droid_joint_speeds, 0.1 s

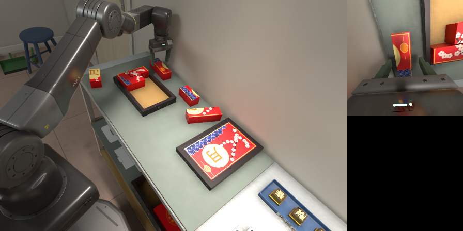R joints -15 77 21 0 82 129, 810 135 77, -1 0 -100, -92 40 1, 75. Torso joints 479. Camera 54 -410 668, 60 33 -73, 57 -82 9

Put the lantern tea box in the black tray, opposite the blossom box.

[0.00, 0.07, 0.05, 0.00, -0.12, 0.00, 0.32, 0.001]
